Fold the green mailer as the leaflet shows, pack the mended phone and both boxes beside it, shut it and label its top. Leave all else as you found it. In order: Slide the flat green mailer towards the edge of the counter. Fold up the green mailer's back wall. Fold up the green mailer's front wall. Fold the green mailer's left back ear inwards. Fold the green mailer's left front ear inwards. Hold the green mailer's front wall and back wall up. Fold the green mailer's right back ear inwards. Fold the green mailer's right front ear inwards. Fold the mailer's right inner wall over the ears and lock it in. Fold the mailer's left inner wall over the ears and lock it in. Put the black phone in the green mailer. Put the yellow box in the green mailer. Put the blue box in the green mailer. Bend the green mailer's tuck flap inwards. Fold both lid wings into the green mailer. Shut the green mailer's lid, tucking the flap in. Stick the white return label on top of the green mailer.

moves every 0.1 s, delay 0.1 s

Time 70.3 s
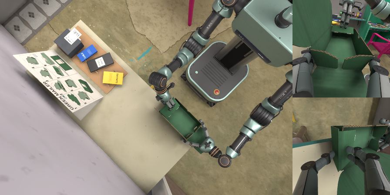C582 R530851290527585456566450444029t500475646i512520646m488523646e566830369 L567857253432527568569495572126t500576645i512425646m488426647e654827276

hold
Ri500501500 Li500502501
Ri500501500 Lt500499501
R501502501501500501500 Lm500505500
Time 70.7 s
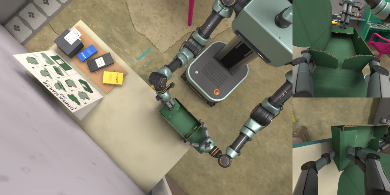C582 R530851290527586456566450444030t500475646i512523646m488523646e566830369 L567858254432527568569495572126t500576645i512425646m488426647e654827276

R505509499507501504500 Lt500498501m500507501
R509516497512502507500 Lt500492503i500506502m500503501
R511520496514502509500 Lt500486504i500510503m500504502
R510520497514502509500 Lt500483505i500513504m500508503
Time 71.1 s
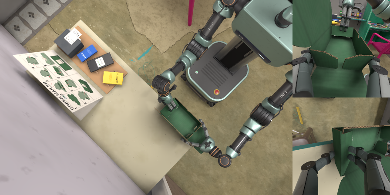C582 R532855289520591465568461438031t500475646i512524646m488523646e570830365 L567857254432527568569495572126t500575646i512426647m488429647e654827276

R506513499509501506500i500499501 Lt500487504i500510503m500510503
Lt500490502i500508502m500512503
Li500507502
hold
